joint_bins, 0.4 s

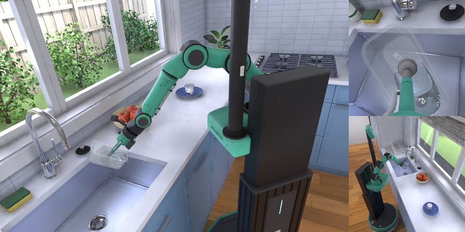R joints -79 43 19 81 -1 -10 -159, 185 663 979, 14 72 -68, 88 -41 -26, 0. Torso joints 796. Camera -718 571 1632, 85 -23 -48, -31 -95 -9

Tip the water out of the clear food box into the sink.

128 122 148 143 132 51 124 0 128
